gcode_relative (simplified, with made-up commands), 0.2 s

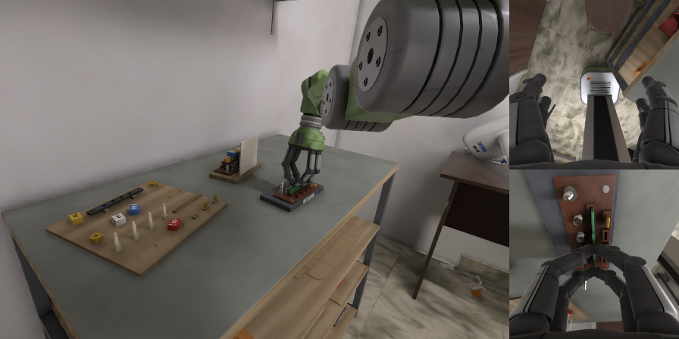R 165 -590 55, 11 23 -97, -86 51 2, 0, tips 18 -6 146, 18 6 147, -18 5 145, -18 -6 146. L 452 79 190, 0 0 -100, 0 -100 0, 126, tips 18 74 147, 18 -74 147, -18 -74 147, -18 74 147. Base. Camera 190 102 357, 13 -92 -37, -99 -16 6

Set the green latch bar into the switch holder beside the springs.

T1 G91 G1 X-0.2 Y-0.6 Z3.5 A0.1 B-0.3 C0.2 S0.0
T2 G91 G1 X0.0 Y-0.4 Z0.0
